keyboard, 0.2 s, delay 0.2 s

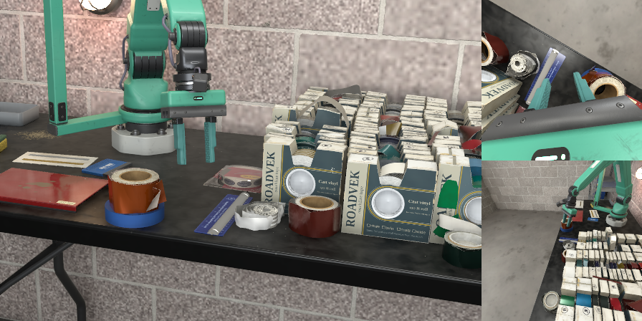R -69 383 1206, 8 97 -24, -90 -4 -44, 46. Camera 512, 1 31 95, 100 -3 0

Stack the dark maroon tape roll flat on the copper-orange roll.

> d38 f4 s6 i3 q7 j2
